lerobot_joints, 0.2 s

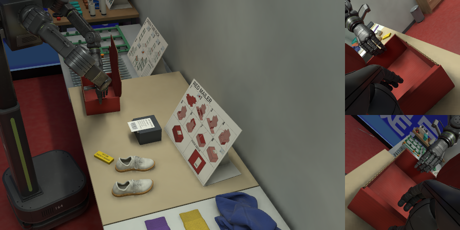R joints 47 81 -100 116 -85 17 124, 298 -272 90, 1 0 -100, 35 94 0, 36, tips 13 15 105, 18 63 105, 3 64 105, -10 63 102, -24 64 92. L joints 67 20 -109 87 101 -36 -58, 383 -39 86, 1 0 -100, 36 93 0, 81, tips 13 9 104, 18 -86 105, 3 -86 105, -11 -86 102, -24 -85 88. Torso joints 872. Base. Camera -369 -1810 1241, 47 64 -60, 82 -57 4
{"right_j1.pos": 46.6, "right_j2.pos": 80.8, "right_j3.pos": -100.0, "right_j4.pos": 115.8, "right_j5.pos": -85.3, "right_j6.pos": 16.8, "right_j7.pos": 124.1, "right_grip.pos": 44, "right_thumb_x.pos": 13.1, "right_thumb_y.pos": 15.4, "right_thumb_z.pos": 104.6, "right_index_x.pos": 18.1, "right_index_y.pos": 63.5, "right_index_z.pos": 105.4, "right_middle_x.pos": 3.2, "right_middle_y.pos": 64.0, "right_middle_z.pos": 104.9, "right_ring_x.pos": -10.2, "right_ring_y.pos": 62.7, "right_ring_z.pos": 102.1, "right_little_x.pos": -23.8, "right_little_y.pos": 64.2, "right_little_z.pos": 92.2, "left_j1.pos": 66.7, "left_j2.pos": 20.0, "left_j3.pos": -109.3, "left_j4.pos": 87.0, "left_j5.pos": 101.2, "left_j6.pos": -36.4, "left_j7.pos": -57.8, "left_grip.pos": 100, "left_thumb_x.pos": 12.7, "left_thumb_y.pos": 8.9, "left_thumb_z.pos": 103.8, "left_index_x.pos": 17.9, "left_index_y.pos": -85.8, "left_index_z.pos": 105.4, "left_middle_x.pos": 3.3, "left_middle_y.pos": -85.6, "left_middle_z.pos": 105.1, "left_ring_x.pos": -10.7, "left_ring_y.pos": -85.9, "left_ring_z.pos": 102.0, "left_little_x.pos": -23.7, "left_little_y.pos": -84.8, "left_little_z.pos": 87.5, "t1.pos": 871.8, "forward.pos": 0.0, "left.pos": 0.0, "turn_left.pos": 0.0}

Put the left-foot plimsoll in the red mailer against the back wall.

{"right_j1.pos": 48.3, "right_j2.pos": 83.4, "right_j3.pos": -98.9, "right_j4.pos": 118.9, "right_j5.pos": -85.1, "right_j6.pos": 19.3, "right_j7.pos": 125.4, "right_grip.pos": 85, "right_thumb_x.pos": 12.6, "right_thumb_y.pos": -3.7, "right_thumb_z.pos": 104.6, "right_index_x.pos": 18.1, "right_index_y.pos": 82.0, "right_index_z.pos": 105.4, "right_middle_x.pos": 3.2, "right_middle_y.pos": 82.0, "right_middle_z.pos": 104.9, "right_ring_x.pos": -10.2, "right_ring_y.pos": 80.3, "right_ring_z.pos": 102.6, "right_little_x.pos": -23.9, "right_little_y.pos": 82.5, "right_little_z.pos": 88.8, "left_j1.pos": 69.0, "left_j2.pos": 21.0, "left_j3.pos": -108.8, "left_j4.pos": 89.7, "left_j5.pos": 101.8, "left_j6.pos": -37.7, "left_j7.pos": -55.9, "left_grip.pos": 100, "left_thumb_x.pos": 12.8, "left_thumb_y.pos": 8.0, "left_thumb_z.pos": 104.2, "left_index_x.pos": 17.8, "left_index_y.pos": -86.0, "left_index_z.pos": 105.5, "left_middle_x.pos": 3.3, "left_middle_y.pos": -85.5, "left_middle_z.pos": 105.2, "left_ring_x.pos": -10.8, "left_ring_y.pos": -86.3, "left_ring_z.pos": 101.8, "left_little_x.pos": -23.6, "left_little_y.pos": -85.2, "left_little_z.pos": 87.4, "t1.pos": 871.5, "forward.pos": 0.1, "left.pos": 0.0, "turn_left.pos": 0.0}
